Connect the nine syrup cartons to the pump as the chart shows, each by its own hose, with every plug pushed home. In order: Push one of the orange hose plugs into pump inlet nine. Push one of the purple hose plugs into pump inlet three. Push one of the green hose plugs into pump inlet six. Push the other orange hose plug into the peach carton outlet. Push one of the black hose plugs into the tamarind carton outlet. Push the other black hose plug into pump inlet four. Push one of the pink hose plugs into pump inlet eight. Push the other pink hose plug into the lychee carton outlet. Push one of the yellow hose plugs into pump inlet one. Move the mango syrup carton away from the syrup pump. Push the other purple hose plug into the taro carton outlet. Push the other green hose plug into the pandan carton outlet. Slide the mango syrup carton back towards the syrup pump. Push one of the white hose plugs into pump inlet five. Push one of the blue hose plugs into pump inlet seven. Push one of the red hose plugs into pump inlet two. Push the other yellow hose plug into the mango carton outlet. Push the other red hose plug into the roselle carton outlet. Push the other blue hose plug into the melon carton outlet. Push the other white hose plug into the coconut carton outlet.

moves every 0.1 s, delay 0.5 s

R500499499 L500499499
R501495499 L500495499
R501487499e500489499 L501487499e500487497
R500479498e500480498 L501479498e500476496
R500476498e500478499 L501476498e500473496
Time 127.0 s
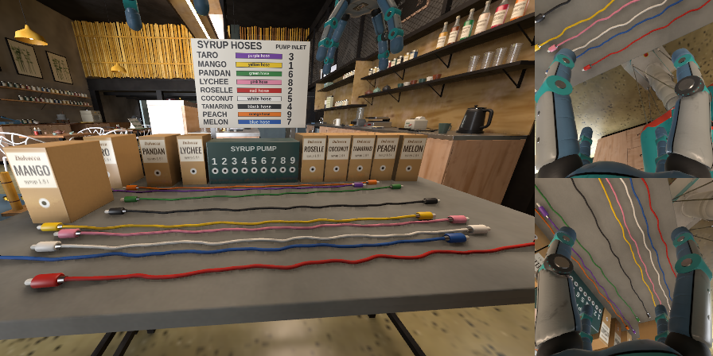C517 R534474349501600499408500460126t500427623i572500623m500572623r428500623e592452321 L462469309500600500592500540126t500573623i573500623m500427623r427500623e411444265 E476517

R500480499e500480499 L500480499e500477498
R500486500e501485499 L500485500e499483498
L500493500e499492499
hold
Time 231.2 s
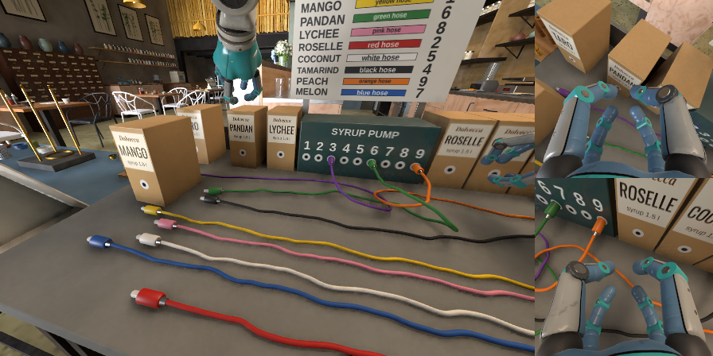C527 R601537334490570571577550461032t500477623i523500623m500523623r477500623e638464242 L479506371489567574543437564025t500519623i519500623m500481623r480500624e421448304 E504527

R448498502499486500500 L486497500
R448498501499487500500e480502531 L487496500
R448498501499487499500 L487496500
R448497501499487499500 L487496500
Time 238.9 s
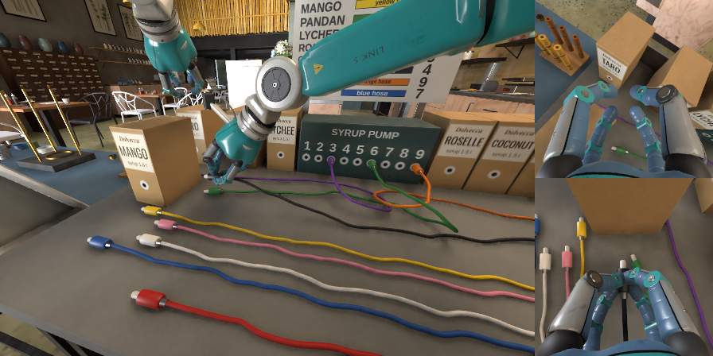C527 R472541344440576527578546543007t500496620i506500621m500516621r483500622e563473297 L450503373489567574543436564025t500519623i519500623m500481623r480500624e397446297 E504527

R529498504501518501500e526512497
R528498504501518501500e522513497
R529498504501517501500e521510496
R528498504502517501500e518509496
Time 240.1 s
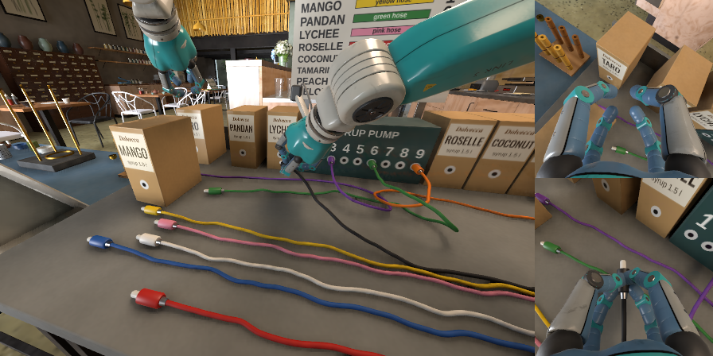C527 R509539350472571565585550482006t500496620i506500621m500516621r483500621e586473293 L450503373489567574543436564025t500519623i519500623m500481623r480500624e397446297 E504527

R528499504501517500500m499473482
R528499504501517500500m499473482
R528500504502517500500m499473482
R527502507502516500500m499473482
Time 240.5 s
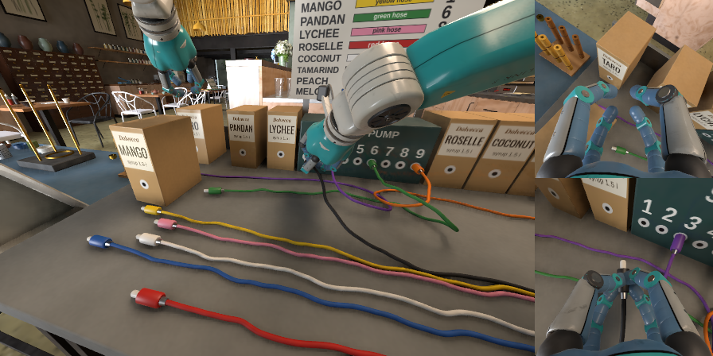C527 R522539352489569572578551463006t500496620i506500621m500516621r483500621e590474292 L450503373489566574543436564025t500519623i519500623m500481623r480500624e397445297 E504527

R524506510502513500500m499473482
R518510514501509500500m499473482
R512513517m499473482
R506511514500501500500m499473482
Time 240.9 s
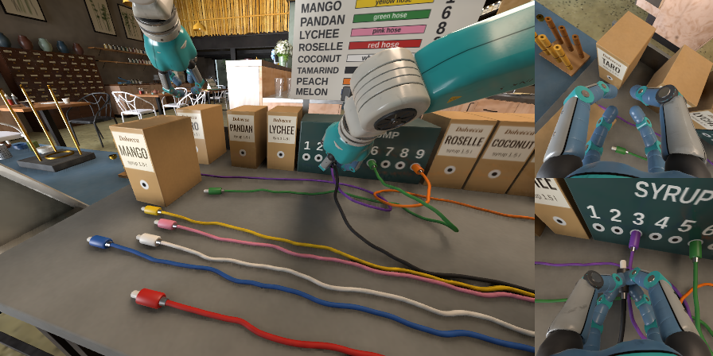C527 R536540355510567574564553444006t500496620i506500621m500516621r483500621e593477291 L450503373489567574543437564025t500519623i519500623m500481623r480500624e397445297 E504527

R502505506m499473482
Rm499473482r528499481
Rm499473482r528499481
Rm499473482r528499481
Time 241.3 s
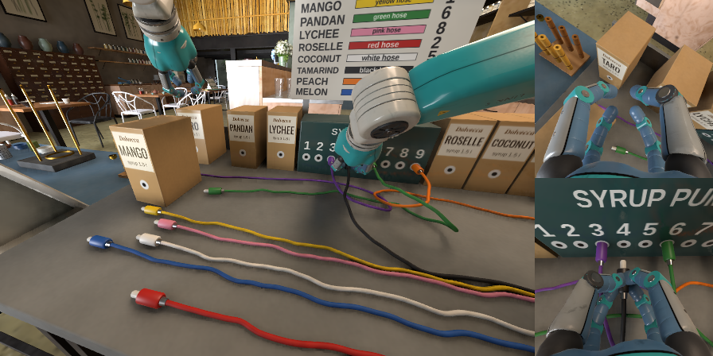C527 R545543360521565573555554436006t500496620i506500621m500516621r483500621e593480290 L450503373489567574543437564025t500519623i519500623m500481623r480500624e397445297 E504527

R500498502499500500500m499473482r528499481
R501498507497500500500m499474482r528499481
R501497509497500501500m499474482r528499481
R501497508498500501500m499473482r528499481
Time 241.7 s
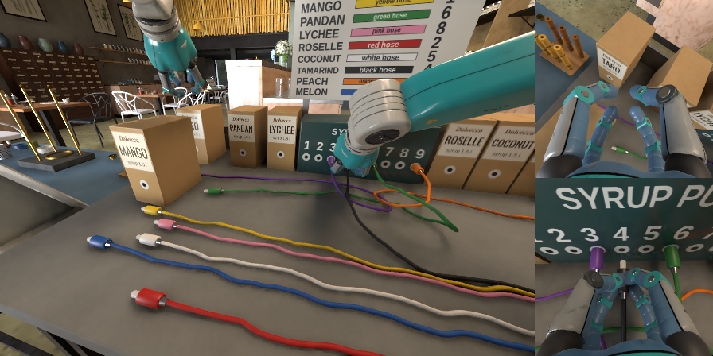C527 R546546363521566573555554436006t500496620i506500621m500516621r483500622e592482291 L450503373489567574543436564025t500519623i519500623m500481623r480500624e397445297 E504527

R501498507m499473482r528499481
R502498506m499473482r528499481
R502498506m499474482r528499481
R502498507m499473482r528499481e496497502
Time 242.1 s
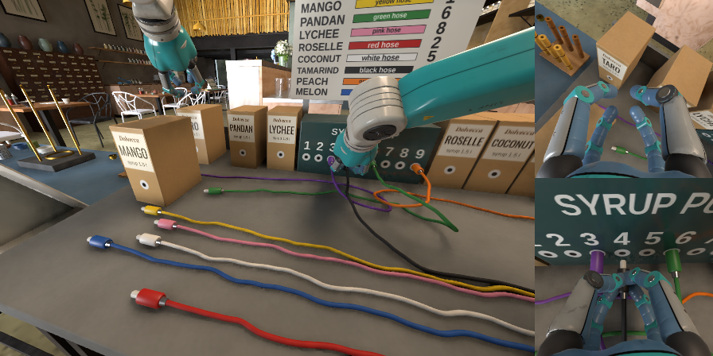C527 R546546365521568571555552434006t500496620i506500621m500516621r483500622e591482291 L450503373489567574543436564025t500519623i519500623m500481623r480500624e397445297 E504527

R503498509t500518486i470500473m499470478r531499477
R503498510t500520483i467500469m499467474r534499473
R503497510t500522481i465500464m499464470r537499469
Rm499464470r537499469 L500499500
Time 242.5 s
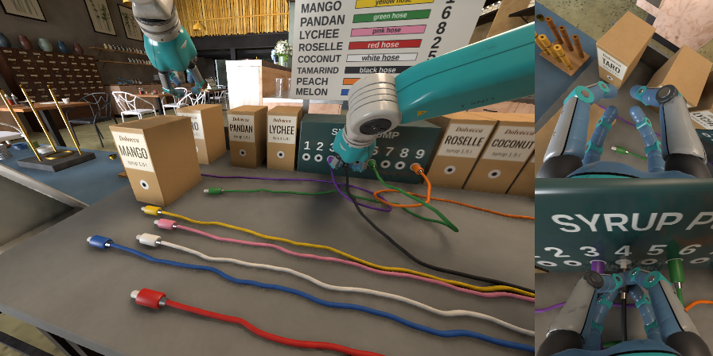C527 R546546368520569570554551434006t500497620i506500621m500516621r483500621e590481291 L450503373489567574543436564025t500519623i519500623m500481623r480500624e397445297 E504527

Rm500464469
hold
hold
R502497504t500512491i479500484m500478487r522500487
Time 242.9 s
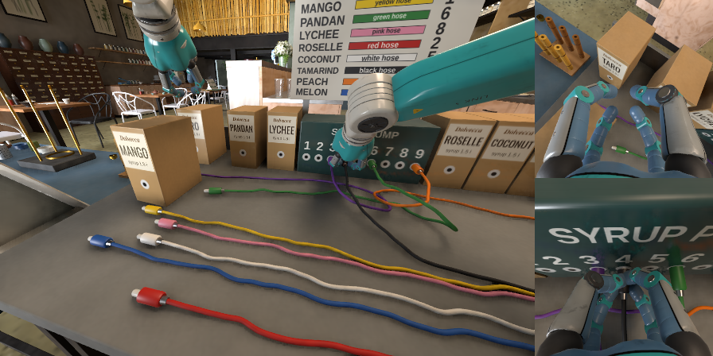C527 R547546371520569569554551433006t500497619i506500621m500516621r483500621e589481292 L450502373489566574543436564025t500519623i519500623m500481623r480500624e397445297 E504527

R501497502t500501500i499500500m500499500r501500500
R501497501t500498500i501500500m500501500r499500500
R500498499t500497500i502500500m500502500r497500500
Rt500497499i502500499m500503500r497500500
R500499497t500497499i502500499r497500499
R499498494m500503500r497500500
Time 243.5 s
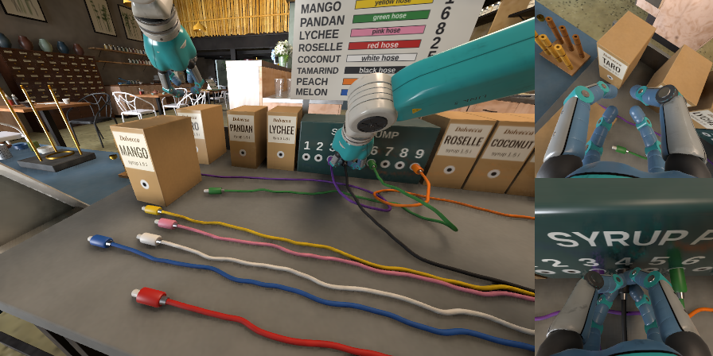C527 R547546371520569569554551433006t500497619i506500621m500517621r483500621e588481292 L450502373489566574543436564025t500519623i519500623m500481623r480500624e397445297 E504527

R498498491t500499500i501500500r497500500
R496496486i501500500m500499499
R495492482t500494502i506500501m500498500r498500501
R494485477t500492503i507500501m500497501r499500502
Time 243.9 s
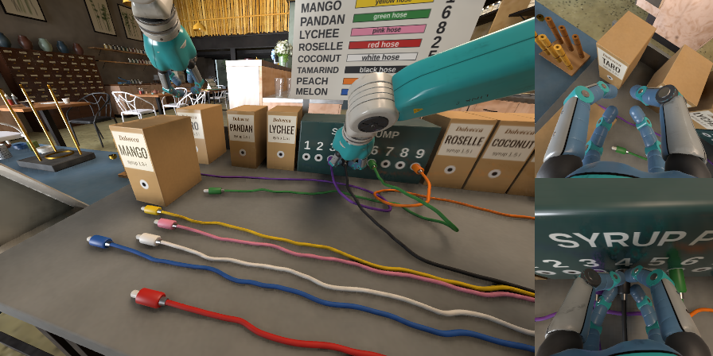C527 R547545371520569570554551434014t500493620i510500622m500520622r480500622e589481292 L450503373489567574543437564025t500519623i519500623m500481623r480500624e397445297 E504527

R494481475t500492502i506500501r503500501
R496486484t500495502i504500501
Rt500497501r503500500
R500498499
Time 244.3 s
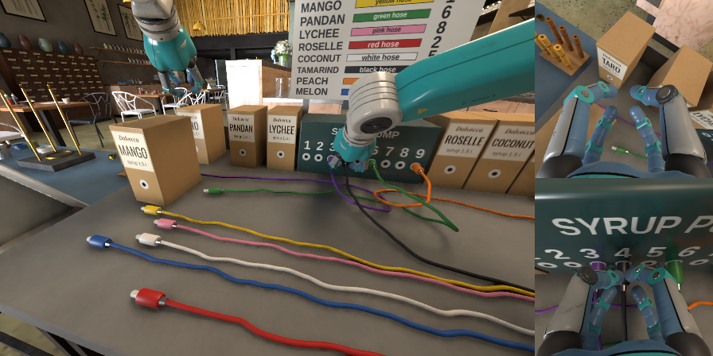C527 R546545367520569570555551434017t500491619i511500621m500522622r478500621e590480291 L450502373489567574543437564025t500519623i519500623m500481623r480500624e397445297 E504527

hold
R502497498500501500500t500495500i505500500m500504500r497500500
R509494491499505500500
R519491481499510500500r497500500
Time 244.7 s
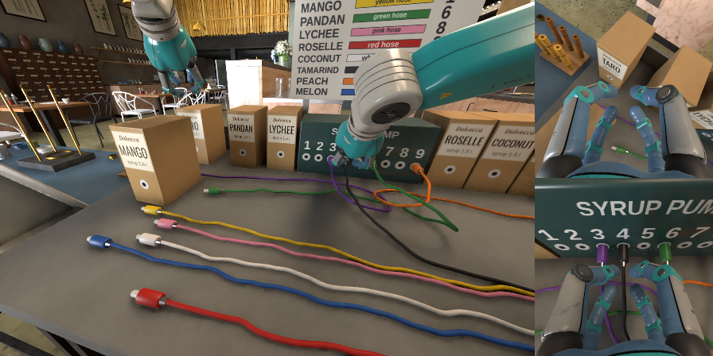C527 R544539359520568570555552434023t500483622i517500622m500520623r479500623e593477291 L450502373489566574543436564025t500519623i519500623m500481623r480500624e397445297 E504527

R528492472499514501500
R535495467499516501500e522495489
R538497465499518501500e522496488
R539498464499518501500e522496487
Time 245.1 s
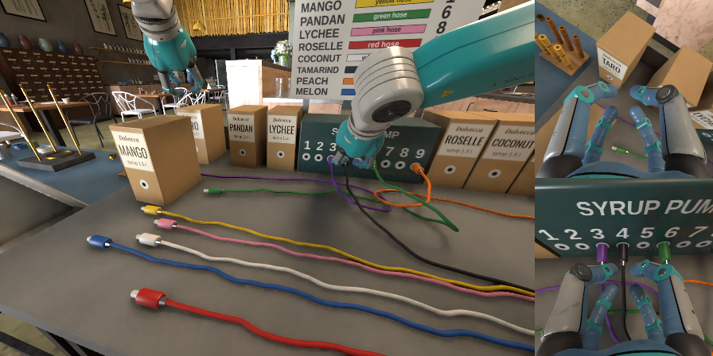C527 R545539358521569569553551433028t500479623i520500623m500521623r479500623e595476290 L450502373489567574543436564025t500519623i519500623m500481623r480500624e397445297 E504527

R539499463499518500500e523500485
R538499464499518500500e523500484
R538499464499518501500e522497483
R538499464498518501500e522499481
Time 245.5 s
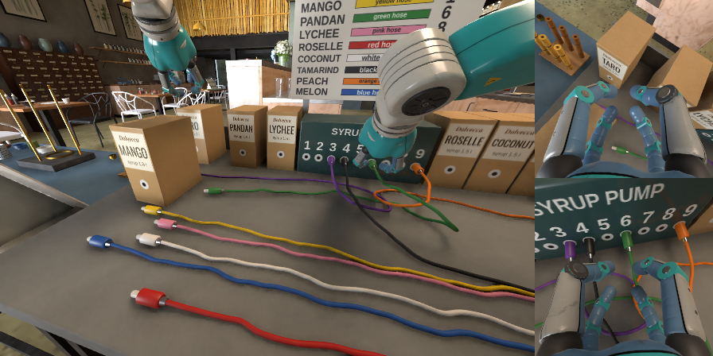C527 R558537346535570562537551422033t500477623i523500623m500523623r477500623e604474286 L450503373489567574543436564025t500519623i519500623m500481623r480500624e397445297 E504527

R538498465498518501500e524499478
R539499464499518501500e524497476
R539499464499518501500e522496475
R539498464499518501500e521495473
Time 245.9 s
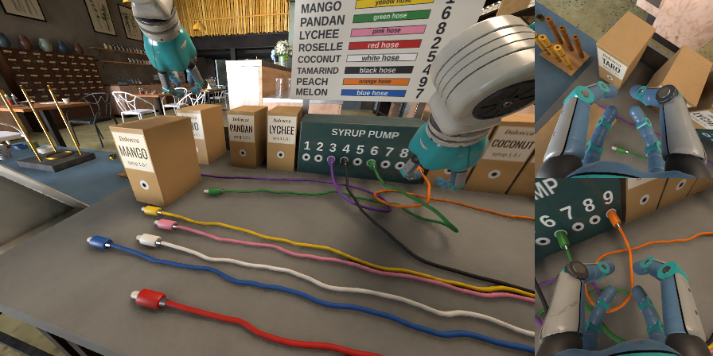C527 R573536332548571552517550415033t500477623i523500623m500523623r477500623e612474280 L450503373489567574543436564025t500519623i519500623m500481623r480500624e397445297 E504527

R539498464499518501500e522491470
R539498464500518501500
R539498465500518501500
R538499465499518501500
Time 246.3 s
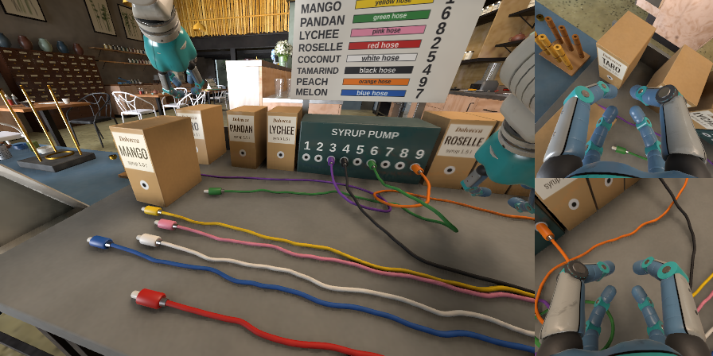C527 R590537316558573536493549413033t500477623i523500623m500523623r477500623e622472271 L450503373489567574543437564025t500519623i519500623m500481623r480500624e397445297 E504527

R538499465499518501500
R538500465500518501500
R536507467500518502500
R532515471500517502500
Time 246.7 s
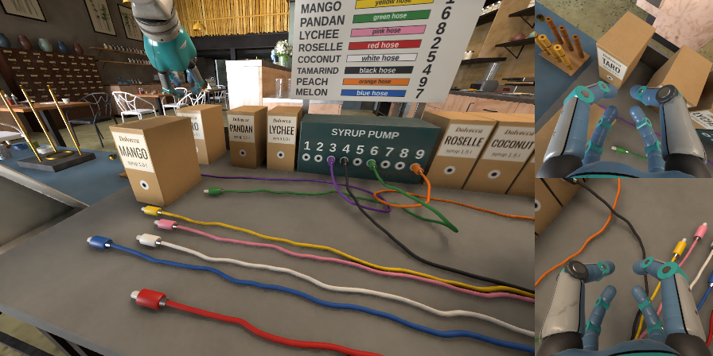C527 R610537297565574516466548419033t500477623i523500623m500523623r477500623e634468253 L450503373489567574543436564025t500519623i519500623m500481623r480500624e397445297 E504527

R525520478500515501500
R517521485500512500500
R508513492500506500500
R502503497500502500500
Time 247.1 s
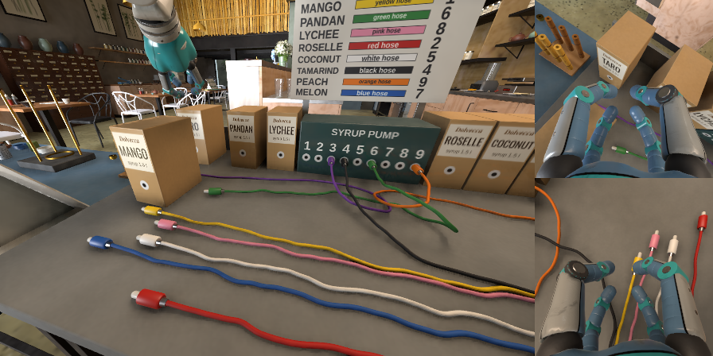C527 R627538282566575498444547432033t500477623i523500623m500523623r477500623e639463238 L450503373489567574543436564025t500519623i519500623m500481623r480500624e397445297 E504527

R500498499
hold
R501499499
R509503497
